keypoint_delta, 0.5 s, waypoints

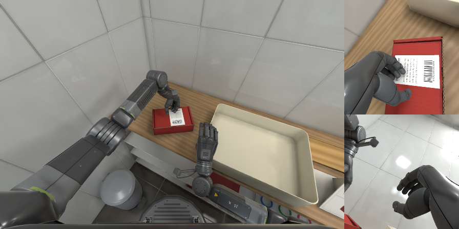R 129 493 331, 13 15 98, 2 -99 14, 24, tips 15 27 124, 21 67 126, 4 66 126, -12 66 121, -27 69 109. L -8 560 486, -15 95 -27, -74 -29 -60, 35, tips 15 -22 124, 21 -72 125, 4 -72 125, -12 -72 122, -28 -74 109. Base. Head 0 50. Camera 1451, 0 77 64, 100 0 0

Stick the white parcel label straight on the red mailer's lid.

R500500500500505500500496501t500499500i500500500m500501500r500500500l500500500 L505490500503502503497499498t500500500i500500500m500499501r499499500l500500500 B500500500
